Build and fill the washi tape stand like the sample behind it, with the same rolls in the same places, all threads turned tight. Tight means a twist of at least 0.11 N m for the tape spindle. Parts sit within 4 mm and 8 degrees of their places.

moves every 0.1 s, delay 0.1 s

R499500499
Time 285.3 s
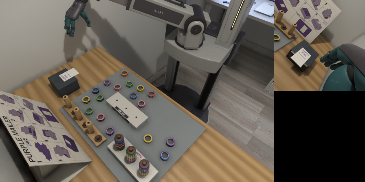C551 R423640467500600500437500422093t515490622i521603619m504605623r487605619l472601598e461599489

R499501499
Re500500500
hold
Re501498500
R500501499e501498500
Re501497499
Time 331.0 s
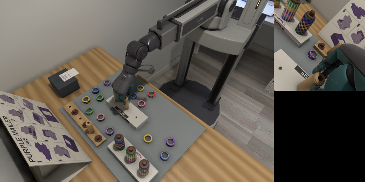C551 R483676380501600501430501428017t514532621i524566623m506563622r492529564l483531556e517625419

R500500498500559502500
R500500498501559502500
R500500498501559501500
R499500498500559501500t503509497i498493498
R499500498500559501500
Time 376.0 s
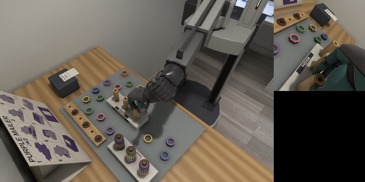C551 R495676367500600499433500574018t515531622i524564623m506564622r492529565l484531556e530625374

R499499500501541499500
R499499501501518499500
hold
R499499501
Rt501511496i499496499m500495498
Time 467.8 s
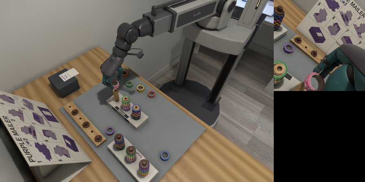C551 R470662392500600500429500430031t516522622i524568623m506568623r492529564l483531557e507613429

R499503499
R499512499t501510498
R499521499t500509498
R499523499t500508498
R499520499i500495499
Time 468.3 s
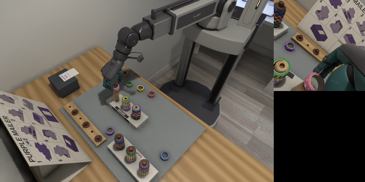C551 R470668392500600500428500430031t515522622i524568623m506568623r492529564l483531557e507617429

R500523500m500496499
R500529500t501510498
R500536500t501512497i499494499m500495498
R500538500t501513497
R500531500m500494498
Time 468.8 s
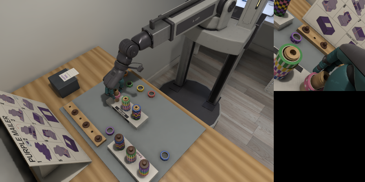C551 R470683392500600500428500430031t515522622i524568623m506568623r492529564l483531557e507629428

R500520500t502514497i499493499
R500509500
R499503499
Rt501511497
Rt501510498
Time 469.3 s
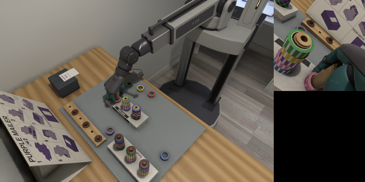C551 R470690392500600500428500430031t516522622i524568623m506568623r492529564l483531557e507636428

Rt501507499i499495499m500496499r500500499
R500500500500499499500t500503500i500499500m500499500l501500500
R500500500500498499500t500501500i500501500m500501500r499500500l500500499
R500500500500497500500t500500499i500501500r499500500l499500500
R499500500500497500500t500499500i500501500m500501500r500500499l500500501
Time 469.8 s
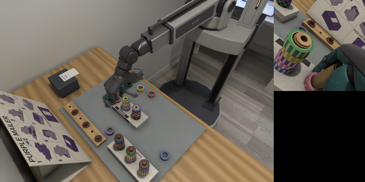C551 R470690392500600500430500429034t515521622i525570623m506569623r492529564l483531556e507636429

R499498500500498500500i500501500m500501500r501500500
R499493500500498500500t500497500i500503500m500503500l501500500
R499478500t500494500i500507500m500508500r500500503l500500502
R500463500500498500500t500492500i499511500m500511500r499501506l500499506
R503453502500491500500t500494500m500508499l500501510
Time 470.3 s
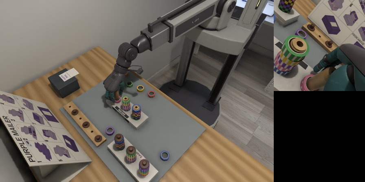C551 R470684392500600500432500426044t515516622i525575623m506575624r492529566l482531557e506633429

R508452507500483499500t500498500i499504499l500500505
R521468517500476499500t500501500r500500505l500502508
R534489527500470499500r500500505
R542511533500466499500
R544524534500464499500r500501502
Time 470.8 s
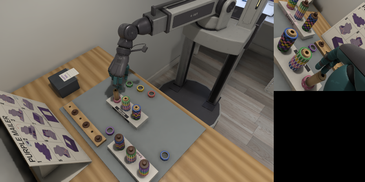C551 R481668400500600500465500406053t515514622i523581623m506581623r492530576l482532568e508618438

R542534532500465499500r500501502l500500502
R537538529500468499500
R527535521500476499500
R517529513500485499500
R508517506501493499500
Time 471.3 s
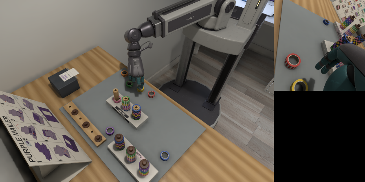C551 R500685414499600500517500401052t515514622i523581623m506581623r492531578l482532570e513631452

R502507502
hold
R499501499500500499500
hold
R499500500
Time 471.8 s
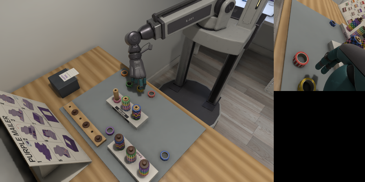C551 R501688415500600500521500402052t515514622i523581623m506581623r492531578l482532570e513634453

R500501500t500501500i500496500m500499500
R499508500t500505500i500493500m500495500
R498515500500499501500t500508500i500490500m500492500
R498518501t500511500i500495500m500490500
R499517500i500497500m500496500
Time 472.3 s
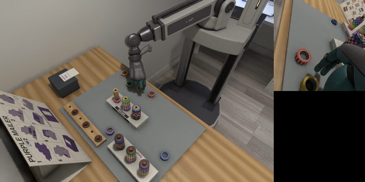C551 R501692415500600500521500402040t515519622i523573623m506575623r492531578l482532570e513637453

R499513500i500498500m500496500
R499508499m500497500
R499505500t500500499i500502500m500499500
Rt500506498i499500500m500498499r500500498l501500499
Rt501512497i500497500m500495499r500499496l501500497
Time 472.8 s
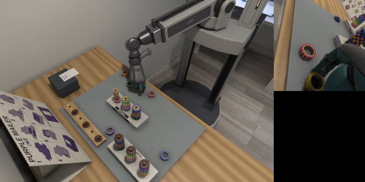C551 R500697415500600500522500402034t515523622i524572623m506572623r492531578l482532570e512641453

Rt501514497i500494500m500493498l502499496
R500499499r500499496l502499496
R499488498500503500500t500513497i499493499m500491498r500499496l502500496
R497476497500508500500r500499496l501500496
R491467494500514500500r500499496l501499496
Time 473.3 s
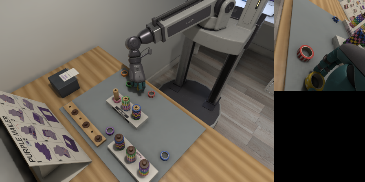C551 R500693415500600500519500402031t516525622i524571623m507572623r492530573l483531564e513640453

R484463489500520500500i499495499r500499496l501499496
R478462483500527500500r500499496l501500496
R474463478500532500500r500499496
R469467475500535500500t501513496r500499496
R465471472500535501500m499492497r500500496l500500498
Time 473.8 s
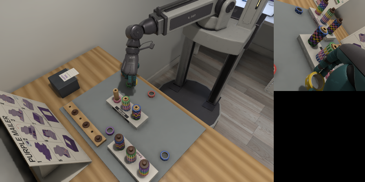C551 R490674408500600501474501403031t515525622i523571623m507571623r492528568l484531558e515625449

R462475470500534501500
R462478469499530501500
R467484474499522501500
R476490481500514501500r500501498
R487496489
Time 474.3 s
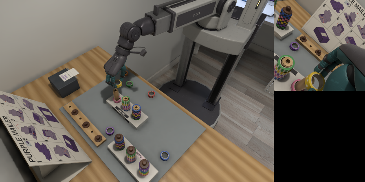C551 R473663394501600500431500428031t516525622i523571623m506571623r492528565l484531556e510614433

R495499496500502501500
hold
hold
R500510499
R500520499
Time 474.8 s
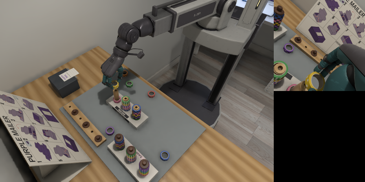C551 R471662392500600500428500431031t516525622i523571623m506571623r492529565l483531556e508614429

R500522499
R499518499
R500519500
R500524500
R499529500
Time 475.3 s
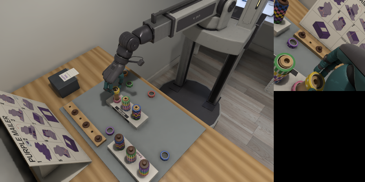C551 R471673392500600500428500431031t516525622i523571623m506571623r492529565l483531556e508622429

R499531499
R500526500
R500517500
R499508500
hold
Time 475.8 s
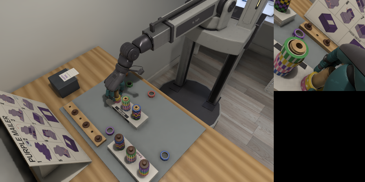C551 R471686392500600500428500431031t516525622i523571623m506572623r492529565l483531556e508633429

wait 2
R500500500500499500500t500507499i500497500m500496499
R500500500500498500500t500501500i500499500m501500500r500500501
R499500500500497500500t500499500i500501500m500501500r500500501
R499499499500497500500r500500499
R499497499500497500500t500499500i500501500m499501500r500500499
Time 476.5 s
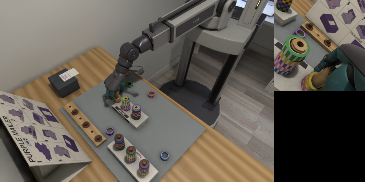C551 R471686392500600500430500429034t516523622i523572623m506573623r493529565l484530556e508633429

R499493500500497500500i500501500m500501500
R499481500t500495500i500505500m500505500r500500501l500500501
R500468501500498499500t500491500i500508500m500508500r499500503l499500505
R502461506500494499500m500506500r499499506l500499507
R505461513500490500500r499502508l499501509
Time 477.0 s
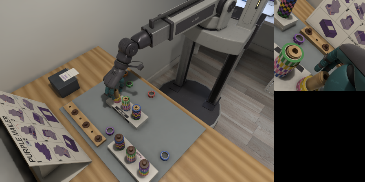C551 R471678392500600500433500426044t516519622i523577623m506578623r492529566l483530558e507627430

R511477526500486500500r500502506l500501505
R517496538500482500500r500502505l500501504
R519515545500480499500m501500500
R519527545500479499500r499501503l500502505
R518535542500480499500
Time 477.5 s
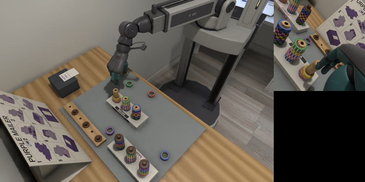C551 R478670407499600500455499411052t516514622i523581623m506581623r492531576l482531566e509620446

R516537537501482499500l500501502
R511534526501487499500l500500502
R506526515501492500500
R503515506501496500500
hold
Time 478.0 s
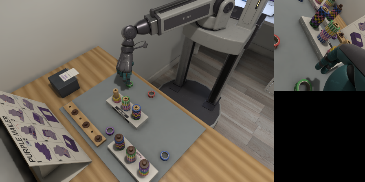C551 R485686423499600500481500402052t516514622i523581623m507581623r491532578l482532570e510633461

R500501500500500499500
hold
hold
R499508499t499502500i500499500m500498500
R499516499t499505500i500495500m500494500
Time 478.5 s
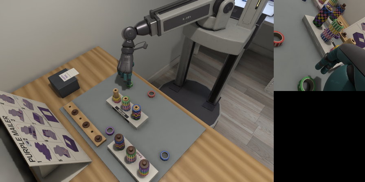C551 R485688424500600500482500402052t516514622i523581623m507581623r491532579l482532570e509634461

R499519500t500509500i500492500m500491500
R499517500t500510500i500490500m500494500
R499513500t500508500i500495500m500494500
R499509499t500498500i500499500m500499500
Rt500498499i500497500m500497499r500499498l500500499
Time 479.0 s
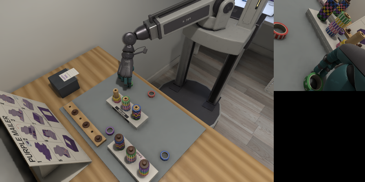C551 R485696424500600500482500402034t515523622i523572623m507573623r491532579l482532570e509641461

Rt501505498i500495499m499494498r501499496l501500497
Rt501509498i500492499m499492498l502499496
Rt500505499i500496499m500495499r500499496l502499496
R499498499501501500500t500507499i500496500m500495500r500499496l501499496
R499486498500503500500t500509498i499496499m500495499r500499496l501499496
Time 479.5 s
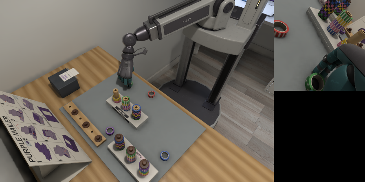C551 R485697424500600500482500402032t515521622i524568623m506569622r492531575l483531566e509641461

R498472496500506500500r500499496l501499496
R494459487500513500500t501510498i499495499m500493498r500499496l501500497
R488452476500519500500r500499496l501500497
R483454465500524500500t501511497i500494499r500499496
R479459457500526500500t501513497m500493498r500499496l500500498
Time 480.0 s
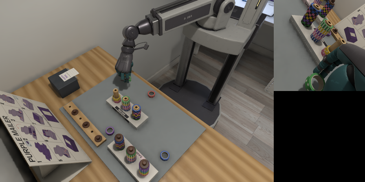C551 R483681419500600500465500406031t515521622i523567623m506568623r492529570l484530560e511629456

R477466452500525501500t501514497i499493499m500492498r500500496
R477471451500523501500r500500496l500501499
R481480458500517501500l500501499
R485487469499510501500r500500497
R492495484499504500500
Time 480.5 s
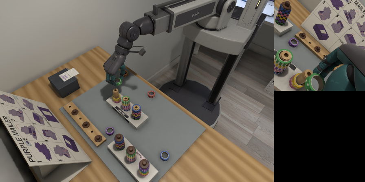C551 R472664396500600501431501428031t515522622i523567623m507568623r492528566l483531557e509615433

R497499494t500512497i499494499
R499500499t500511498i500495499m499493498
hold
Rt500510498m500494498
Ri499496499r500501498
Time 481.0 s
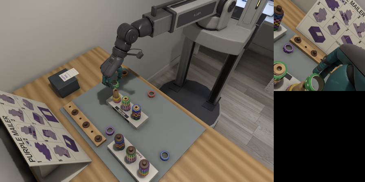C551 R470662392500600500428500431031t515521622i524566623m506568623r492528565l483531556e507614429

Rt501510498
R499501500
Rt501512497
Rt501514497m499493498
Ri499495499
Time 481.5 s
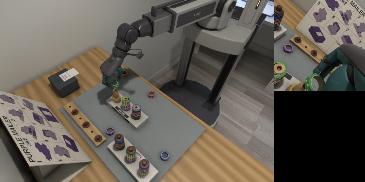C551 R470663392500600500428500430031t515521622i524567623m507568623r492529564l483531556e507614429

Ri499494499m500492497
R500506499m500492497
R500516497
R500522496t501512497
R500521498
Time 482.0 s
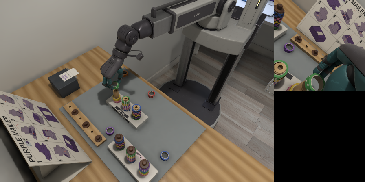C551 R470665392500600500428500431031t515522622i523567623m506568623r492529564l483531556e507616429

R500522499t501511498i500495500m500493498
R500528500
R500529500t500511498m500494498
R499523500t500508498i499497499m500495498
R499514500t500506498i499498499r499500500l501500502
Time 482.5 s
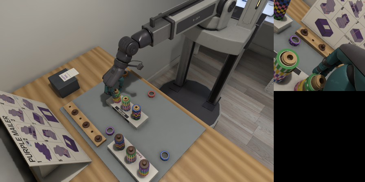C551 R470679391500600500428500431031t515521622i524566623m507568623r492529564l483531556e507627428

R499506500t500505499i499499499m500496499r499500501l500500504
Rt500504499m500497499r499500503l500500506
Rt501507499i500498499m500496499r500501503
Rt501512498i500496499m499495498r500500501
Rt500506499i500498500m500497499r500500499l501500500
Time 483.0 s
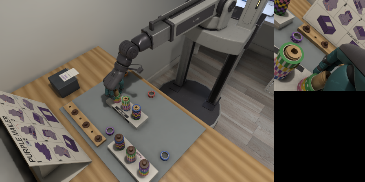C551 R470682391500600500428500431033t515520622i523567623m507568623r492529568l483531560e507630428

R500500499500499501500t500499500i499500500m501500500l500500498
R500500499500498501500i499501500m501500500
R499500500500497500500t500499500i500501500m500501500
R499498500500497499500t500499500i500501500r500500499
R499496500500497500500t500499500i500502500m500502500
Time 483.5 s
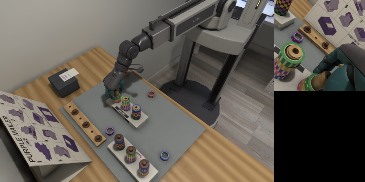C551 R470682391499600500430500429035t515518622i523568623m507569623r492529568l482531559e507630429

R500487499500498500500t500495500i500505500m500505500l500500501
R500474499t500493500i500511500m500511500r500500504l500500506
R506466491i500511500r500500506l500501505
R517467478t500498500r500500506l500501508
R527476464t500501500r500500504l500501506
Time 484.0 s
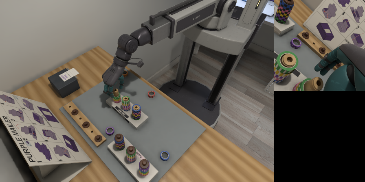C551 R471673390500600500432500427051t515512622i523578623m507579623r492529571l482531563e507622428

R533487456500501500500t500502500m499501500r500501503
R537496452r499501502l500501503
R538502452500501500500r499501502
R537507452r499501502l500501502
R537510452r500501501
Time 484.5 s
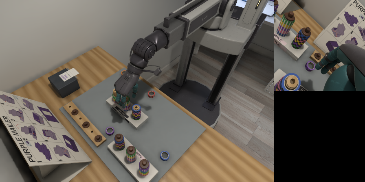C551 R488666368499600501431500428053t515513622i523581623m506581623r491530577l482532569e521617409

R537512452499501499500
R536515453
R536518453
R535519455500501500500
R535522456
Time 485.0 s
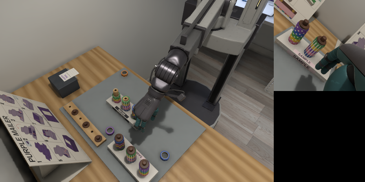C551 R508673343500600500430500429053t515514622i523581623m506581623r491531578l481533570e537623387

R533525457
R527526465
R518525477
R509518488
R502509496
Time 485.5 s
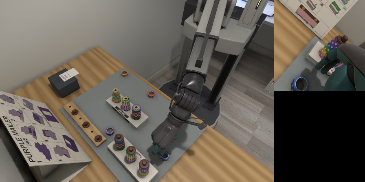C551 R523686323500600501429500429053t515514622i523581623m506581623r491531578l481533570e549633369

hold
hold
hold
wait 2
R499499501
hold
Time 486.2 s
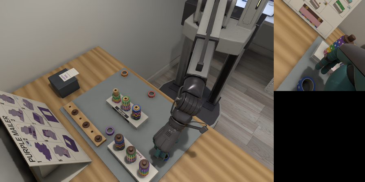C551 R524688322500600500429500429053t515514622i523581623m506581623r491531578l481533570e549635368

hold
hold
R499507500t500503500i500497500m500496500
R500514500t500507500i500493500m500492500
R500518500t500510500i501490500m500489500
R500516501499500500500t500509500i500495500m500494500
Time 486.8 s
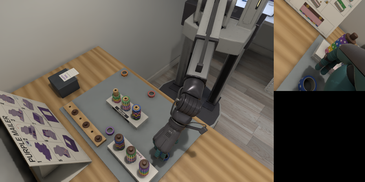C551 R524691322500600501429500429047t515516622i523578623m506578623r491531578l481533570e550638368

R499512501t500506500i500495500m500495500
R499508501t500494500i500499500m500498499
R499504500t501500499i500494500m500493499r500500498l501500499
Rt501506498i500493499m500493498r500499496l501499497
R499500500t501510498i499492499m500492498r500499496l502499496
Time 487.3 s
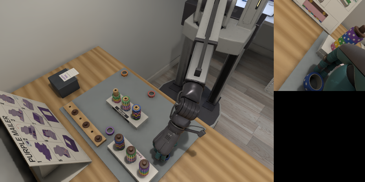C551 R524696323500600500429500429035t515520622i524571623m506569623r491531578l481533570e550643368

Rt501512497i499492498m500493498r500499496l502499496
R499498500t501513497i499492499m500493498r500499496l502500496
R498486501t501514497m500493498r500499496l501500496
R496473504r500499496l501499496
R489462514r500499496l501499496
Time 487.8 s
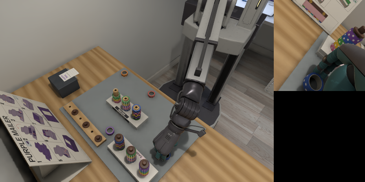C551 R524694322500600500429500429031t515521622i524568623m506566623r492530572l483531563e550641368

R481456524500501500500t501513497r500499496l501500496
R473459534t501512498i499494499m500494499r500499496
R468466539t501510498m500495499r500500496l500500498
R465474543i499495499r500500496
R464479545t500508498i500496499m500496498
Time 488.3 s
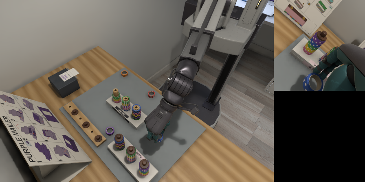C551 R514674336500600499429499430031t515521622i524568623m507566623r492528567l484531558e542624381

R463483547501501499500t500506499i500497499m500497499r500501498l500500501
R462486547t500505499r500501500l500500503
R461489548t501508499l501500504
R461491548t501513497i499494499m499494498r500500499l501500502
R462492548t501514497i499493499m499493498r500500497l501500500
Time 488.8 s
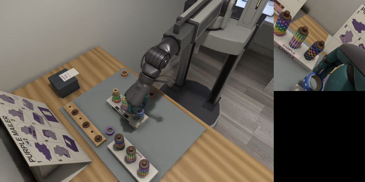C551 R495666360501600500428500430032t515520622i524568623m507566623r492529566l483531559e527616403

R462494548500501501500m499493497l501500499
R463496547t501514497i499492499m500492497
R464497545t501512498i499493499m500493498l500501499
R470498537t501511498i499494499m500494498
R478499527t501510498i499495499m500495498r499500498
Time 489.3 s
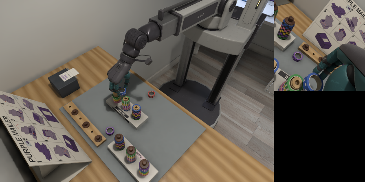C551 R476663385500600499428499431031t515521622i524567623m506565623r492529565l483531557e513614424

R489500514t501508499i499496500m500496499l501500501
R496500504t501506499i500497499m500497499r499500500l501500503
Rt500505499r500500503l501500505
Rt500504499i500497499m500497499r500500504l501500506
Rt500504499r500500504l500500506
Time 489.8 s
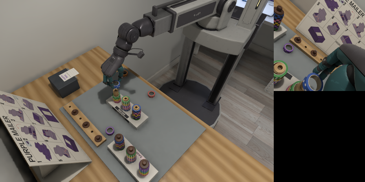C551 R471662393500600499428499431032t515520622i524567624m506565623r492529566l483531558e508614430

Rt500504499i499498499m500498499r500501504l500500505
Rt501503499r499501503l500501505
R500501499t501503500r499501503l500501504
Rt501504500
Rt500509499i500497499m500497499l501500501
